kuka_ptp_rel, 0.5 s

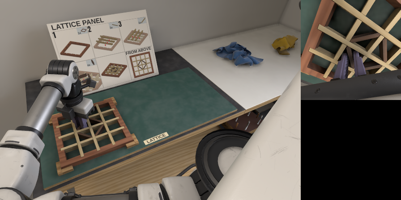R joints -57 91 83 107 87 96 15, 719 33 29, 0 0 -100, -90 -43 0, 14. Torso joints 582. Camera 233 204 567, 51 -55 -67, -72 -69 2

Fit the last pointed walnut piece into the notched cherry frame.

PTP_REL {A1 0.55, A2 2.10, A3 -2.42, A4 -0.97, A5 -2.68, A6 1.75, A7 -0.01}
GRIP(53.7)
